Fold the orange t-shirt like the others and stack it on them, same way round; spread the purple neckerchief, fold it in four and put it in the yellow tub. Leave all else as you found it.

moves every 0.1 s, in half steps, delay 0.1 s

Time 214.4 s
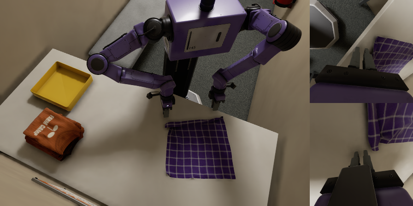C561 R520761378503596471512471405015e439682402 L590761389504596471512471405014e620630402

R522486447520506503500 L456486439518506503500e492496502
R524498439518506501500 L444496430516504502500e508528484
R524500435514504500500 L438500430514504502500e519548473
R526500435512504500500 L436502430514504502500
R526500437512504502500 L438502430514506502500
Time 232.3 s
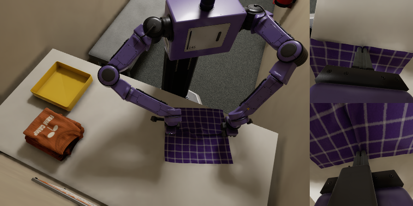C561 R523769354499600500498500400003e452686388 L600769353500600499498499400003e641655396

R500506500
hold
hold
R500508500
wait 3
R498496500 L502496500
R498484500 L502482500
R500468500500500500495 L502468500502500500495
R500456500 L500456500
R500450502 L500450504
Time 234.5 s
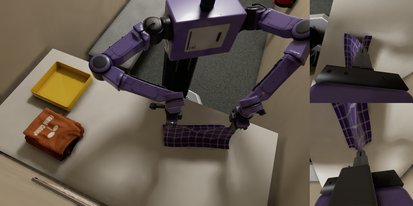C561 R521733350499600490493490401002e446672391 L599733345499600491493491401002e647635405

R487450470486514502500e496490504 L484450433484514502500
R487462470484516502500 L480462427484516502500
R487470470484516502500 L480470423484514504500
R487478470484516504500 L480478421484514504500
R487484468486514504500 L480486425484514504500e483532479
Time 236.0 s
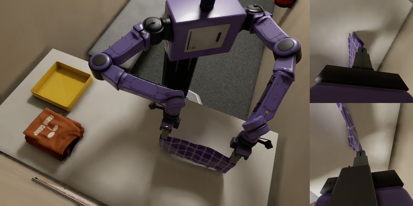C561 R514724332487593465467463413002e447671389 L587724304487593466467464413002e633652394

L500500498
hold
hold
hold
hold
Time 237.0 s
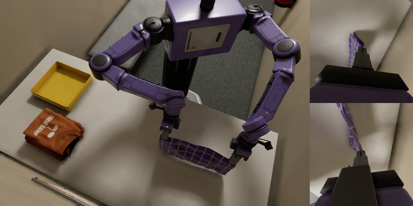C561 R514724332487593465467463413002e447671389 L587724304486593465467462413002e633652394

hold
hold
hold
R502508508498500500500 L504508508498500500500
R504518516496500502500 L506516514
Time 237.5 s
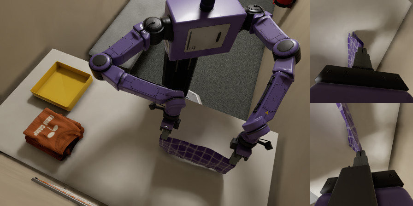C561 R514724332487593465467463413002e447671389 L587725304486593465467462413002e633652395

R505524524494500502500 L509522522496500502500
R509524526494500502500 L511522526496500502500
R511524530494500502500 L513524530494500502500
R511524534494500502500 L511524534494500502500
R513524536494500502500 L513524538494500502500e534482515
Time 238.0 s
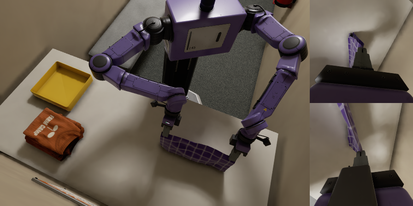C561 R516730338485591461467458415002e446672390 L589730310485591461468458415002e640648397

R513524540496500502500 L515522540496500502500e534484515
R517526541496500502500e506516496 L515524542496500502500
R517528543496500502500e508522496 L517528543496500502500
R517532543494500504500e506522494 L517534543496500502500
R515534542494500502500 L515536540494500502500
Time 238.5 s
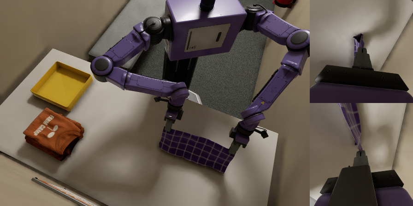C561 R519736347484589458468455417002e447675390 L593736319484589458468455417002e645645400

R515538540494500502500 L515538540494500502500
R515540540496500502500 L515540540494500502500
R515540540496500502500 L517540541496500502500
R515542540496500502500 L517542541496500502500
R517542541494500502500 L515540540496500502500
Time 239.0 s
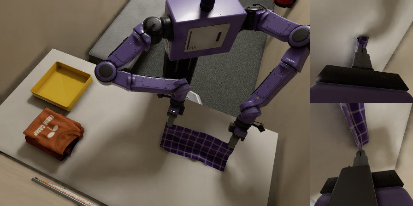C561 R523745356482587454469451419002e450680388 L596745328482587454469451419002e646641401

R515540540494500502500 L515542542496500502500
R515540540494500502500 L515540542496500502500
R515538540496500502500e524536493 L515538540494500502500
R515538540496500502500 L515538538494500502500
R515536538496500502500 L515536536494500502500
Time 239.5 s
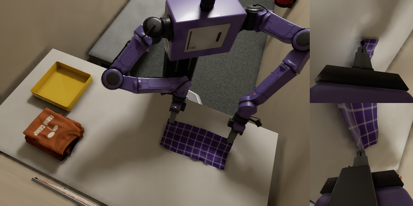C561 R527755367481584450470446421002e457688385 L600755339481585450470447421002e656649404

R515536536496500502500 L513534536494500502500
R513534536496500502500 L513532534494500502500
R513530536494500502500 L513530536494500502500
R513524536 L515526534496500502500
R513520534496500502500e524532503 L513522534
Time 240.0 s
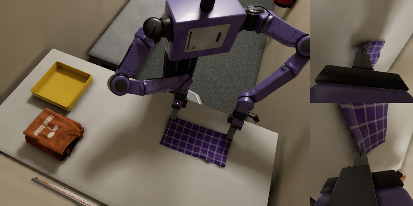C561 R530763375480582446470443424002e463695383 L603763347480582447471443423002e666659408

R513520532e522532505 L513520532498500502500
R511516530 L511516532
R509512528498498500500 L511512530498500500500
R507506520
L502502508
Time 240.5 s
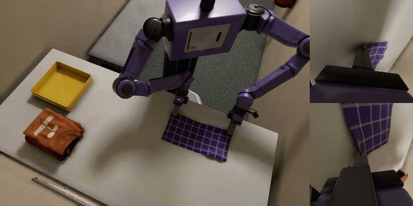C561 R533766381479581445471441424002e467701384 L606766354479581446471442424002e671663412

hold
hold
L500500500
hold
R500498500500502500516 L502500500498500502516
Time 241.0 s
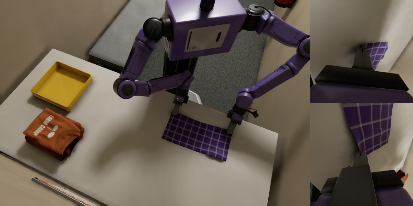C561 R533766382480581445471441424002e468701384 L606766354480581446471442424002e671664413

R500496502 L502498502
R502492506500502500506 L502496506500500500506
R506492512 L504492510
R507492518504500500503 L505492518504502498503
R509488526508500498500 L509488528508502498500
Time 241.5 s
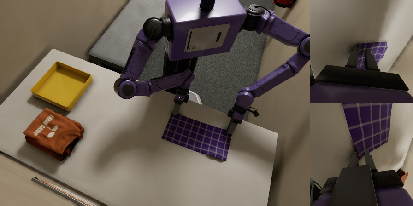C561 R534765384479581446471442424026e469702384 L607765356479581446471442424026e673663414

R511480532514500494500 L513480532514500496500
R513466534518500493500e492494500 L511468532518500493500
R509458524520498493503e484484500 L509460526522498491503
R500464502518492495500e472476503 L502464516518492495500
R493476478514484498500 L498476508514482498500
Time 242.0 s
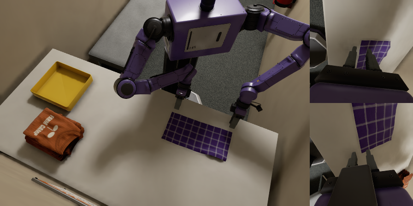C561 R536758390484589457470454417029e466700384 L609758362484589457470454417029e669649414

R487484464512478500500 L494484504512476500500
R487484458510474500503 L492486502512474500503
R487482456510470498500 L490484502512472500500e478484487
R485482454512468498500 L486484502512470500500e478482487
R488482450512466500500 L484482502512468500500
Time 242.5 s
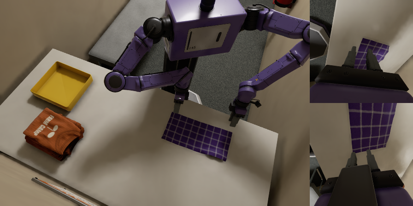C561 R533754381492592462486462409032e457692386 L607755363491592462487461409032e665645412

R490484446512466500504 L484484502512466502504
R494484444514464500500 L480486503514464502500
R498484442514462498500 L476488503516462502500
R506486442514460498500 L472490503516462500500
R510492442514458498503e498490500 L468492505514460502503
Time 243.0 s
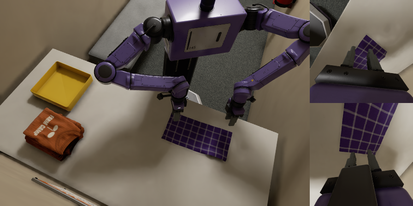C561 R532750367503596473516473405036e448682390 L602751364500596472518473405036e655640407

R516496446512458502500e510502490 L466496505512460504500
R521500453510458504500 L464500505510458506500
R527502457508456506500 L462504503508458508500e471506481
R529504457508456508503 L460504505508458510503
R533508457508458508500 L458506505506460510500
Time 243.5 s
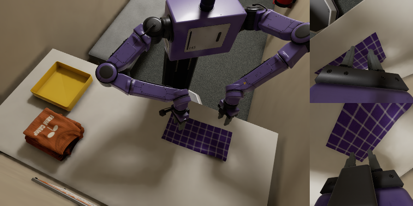C561 R536750355507598484549483414042e453682386 L593751365503598481550482415042e647640402

R535508457508458508500 L456508505506460510500
R537510461508458506500 L454510505506460510500
R539510463506460506503e551512470 L454510503506460510503
R541512463506462506500e553516472 L456510505506462508500
R541512463506464506500e555516474 L456510503506464508500
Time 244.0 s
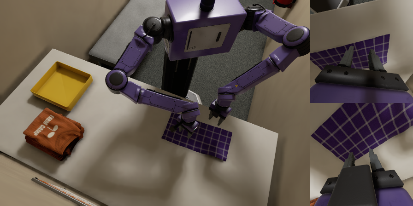C561 R545753346505600492575491434045e465684378 L583753366501599486576490435045e638641399

R539512465506464506500e555510476 L458510505506466508500
R537512467506466506500e555510480 L458510503506468508500
R537512469504470504500 L460510503504470506500
R535512473504472504503 L462510503504472506503e474514491
R531510475504474504500 L466510503504474506500
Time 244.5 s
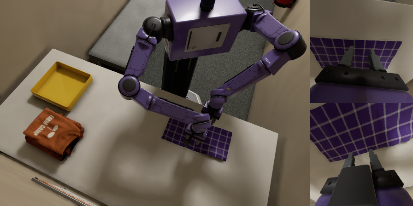C561 R553755339502600498589497454045e475686374 L574755366499599490589496455045e632643397

R527508479504478504500 L472508503504478506500
R518504487502486502500 L482504501502486504500
hold
hold
hold
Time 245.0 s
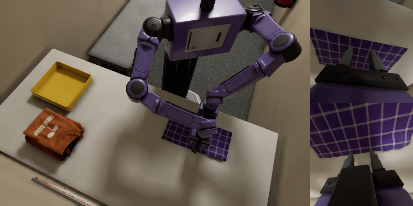C561 R558757335500600500594500466048e483687371 L569757367497600492594500467048e628645395

hold
hold
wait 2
R500506500500500500504 L500506500500500500504
R500514500 L500516500
R500526500 L500526500
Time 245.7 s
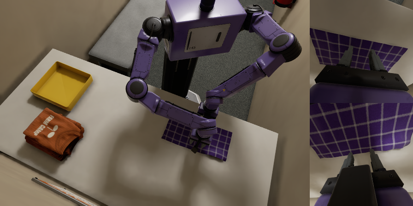C561 R558757335500600500594500466052e484688371 L569757367497600492594500467052e628646395

R500534500 L500532500
R498538502 L500536502
R498538502e504522508 L500536502e492526494
R500530502500498500500 L500530502e494524494
R500524502 L500522500e494516496
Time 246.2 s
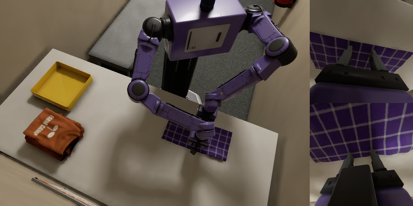C561 R557764335500600500594500466052e485691372 L569764367497600492594500467052e626650394

R500512500 L500512500e496508498
R500506500 Le500502500
hold
L500500500
hold
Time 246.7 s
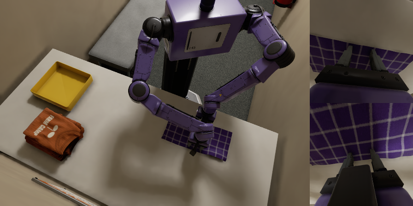C561 R557768335500600500594500467052e485693373 L569767367497600492594500467052e625652393

hold
R500502502 L500502500
R500506502
R500508500 L500504500
R500508500 L500504500
R500508500 L500506500
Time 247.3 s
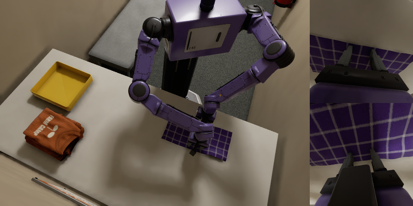C561 R557769336500600500594500467052e485693373 L569768367497600492594500467052e625653393

R500508500 L500506500
R500510500 L500506500
R500508500500500500491 L500506500500500500494
hold
L500506498
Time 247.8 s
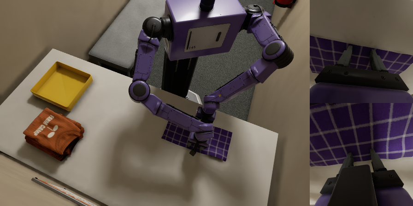C561 R558769336500600499594500467044e485693373 L569769367497600492594500467047e624653393

R498508500502500500503
R498508500502500500496 L500506500500500500492
hold
hold
R498506500
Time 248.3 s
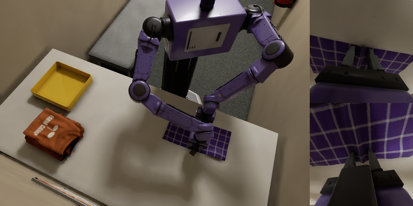C561 R558769336500600500594500467040e485693373 L569769367497600491594500467039e624653393

R498506500502500500493 L502506500500500500495
hold
R500508498500502500494 L500506500500500500494
hold
R500508500500500500493 L500506498500502500494
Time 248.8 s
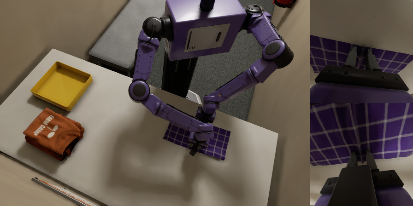C561 R558769336500600499594500467029e485693373 L569769367497600491594500467028e624653393

hold
R498508500502500500494 L502506498500500500494
hold
R500508498502500500491 L502506500500500500491
R500508498500500500491 L500506500500500500491
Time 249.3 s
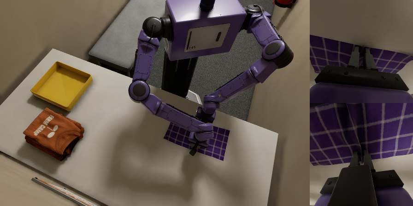C561 R558769336500600500594500467009e485693373 L569769367497600491594500467009e624653393

hold
hold
L500506500502500500495
hold
hold
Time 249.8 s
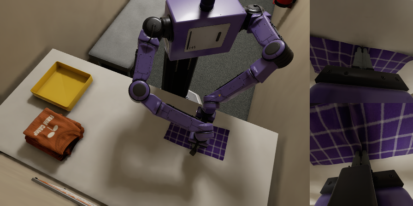C561 R558769336500600499594500467008e485693373 L569769367497600491594500467003e624653393

R498506500
hold
R500508500502500500495
hold
hold
hold
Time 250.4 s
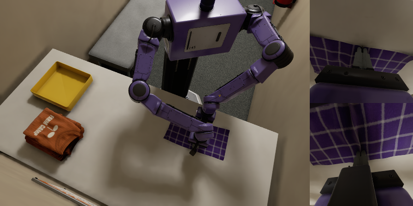C561 R558769336500600500594500467002e485693373 L569769367497600492594500467003e624653393

hold
R500506500
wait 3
R500502498 L500502500
R500494498 L500494500
R500484498 L500484500
R500474500 L500472500
R500466502 L502466500
R500462502 L500464500
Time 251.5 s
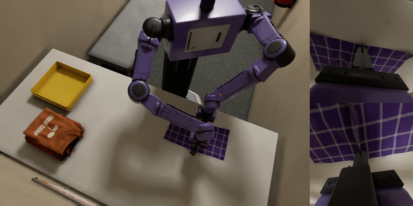C561 R558765336500600500594500467002e484691372 L569765367497600492594500467003e625650394

R500464500 L500464500
R500468498 L500468500
R498476500e496494500 L500474500
R500482500 L500482502e508492502
R500488500 L500490500e506500500
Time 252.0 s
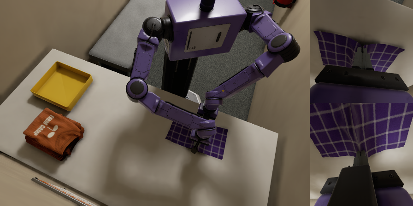C561 R557758335500600500594500467002e483688372 L569758367497600492594500467003e627645395

hold
hold
hold
hold
R500502502500500500516
R500506502500500500531
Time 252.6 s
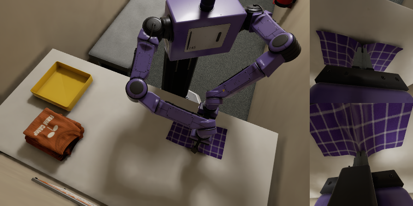C561 R557757335500600500594500467002e483687371 L569757367497600492594500467003e627645395

R500510500
R500514500500500500506
R500516500
R500518502
R500514500
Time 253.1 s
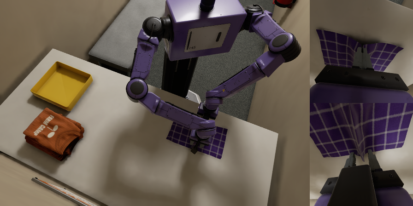C561 R557760335500600500594500467039e484689372 L569757367497600492594500467003e627645395

R500510500
R500506500
hold
R500500500
hold
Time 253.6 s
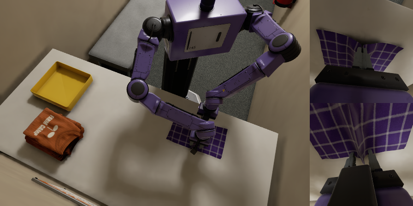C561 R557762336500600500594500467039e484689372 L569757367497600492594500467003e627645395

hold
R502508500
R502514500500500500494
R502518500
R502514500
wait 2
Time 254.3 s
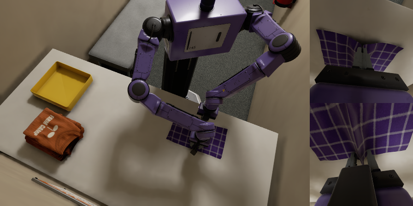C561 R558765335500600500594500467033e485690372 L569757367497600492594500467003e627645395

R500500500
R500500500500500500485
hold
hold
hold
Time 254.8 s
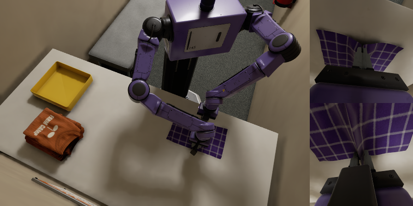C561 R558765335500600500594500467018e485690372 L569757367497600492594500467003e627645395

R500500500500500500491
R500500500500500500491
R500500500500500500495
hold
hold
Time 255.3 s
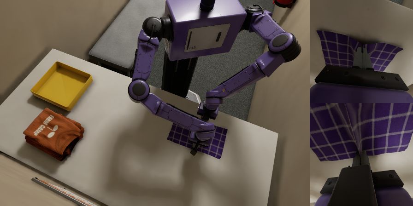C561 R558765335500600500594500467006e485690372 L569757367497600492594500467003e627645395

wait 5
R500490500 L500492500
R500478500e494496500 L500486500
R500468500 L500480502
R500464500 L500476502
R500458500500502500500 L500470502500502500500
R500454500 L500464500
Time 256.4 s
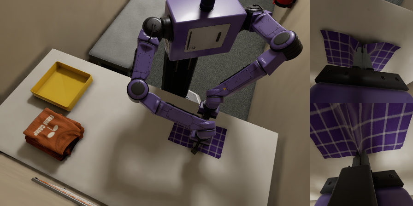C561 R558760335500600500594500467006e484689372 L569754367497600492594500467003e628643396

R500448500e490480498 L500460500
R500444500498502498500 L500454500498502498500
R500440498498504498500 L502448498498504496500e512472514
R500438496498506496500 L504442496498506496500e516470516
R500436494500506496500 L506436492500506496500e518472517
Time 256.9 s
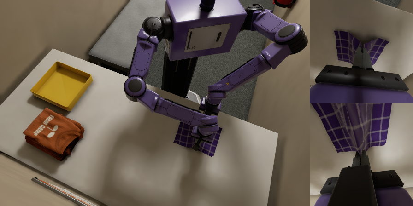C561 R558746335501600499593499464006e481682370 L569743367498600491593498464003e631636400

R500434490498506496500 L508434490498506496500e515470518
R500436488498510494500 L510434484498508494500e513472518
R502438486496514492500 L513438480496514492500e512476516
R503444482494520490500 L519444473494520490500e512482512
R501454476492526488500 L523452467492526488500
